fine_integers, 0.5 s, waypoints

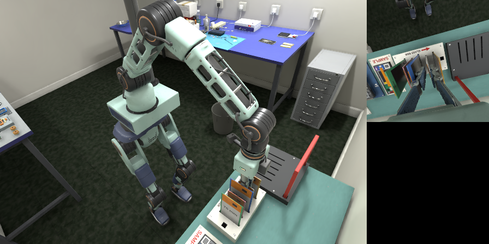R 578 -2 102, 0 0 -100, -5 100 0, 14. Base. Camera 733 -361 746, -57 47 -67, 71 70 -10
57818,-187,10224,-849,31404,-56,1395,0,0,0

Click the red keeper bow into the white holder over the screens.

58414,1078,18646,244,31384,-44,1400,0,1,0
